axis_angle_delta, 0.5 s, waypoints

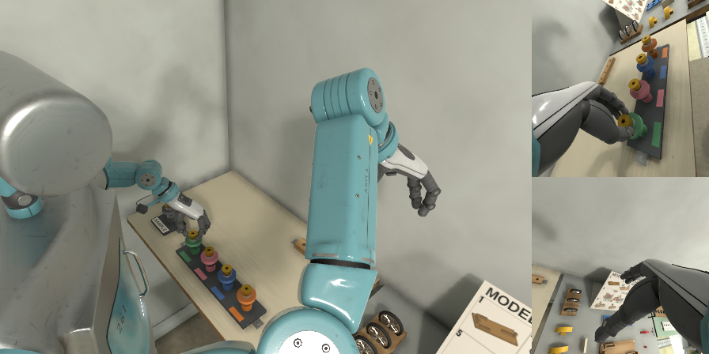R 552 -30 1295, 0 0 -100, 100 0 0, 96, tips 15 -12 123, 21 106 124, 4 106 125. L 244 394 888, 0 -1 -100, -96 28 0, 23, tips 15 -27 125, 24 -64 125, 6 -65 126. Base. Camera 261 -415 1670, 19 79 -59, 98 -22 3

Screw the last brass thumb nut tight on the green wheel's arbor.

right rotation: -0.04 -0.88 0.47 0.1
left position: 0.0 0.0 -0.5; rotation: 0.00 -0.01 -1.00 6.3; gripper: 0.4; thumb: 0.2 -2.5 -0.9; index: -0.2 1.2 -0.4; middle: -0.1 1.2 -0.5
base: 0.0 0.0 0.0
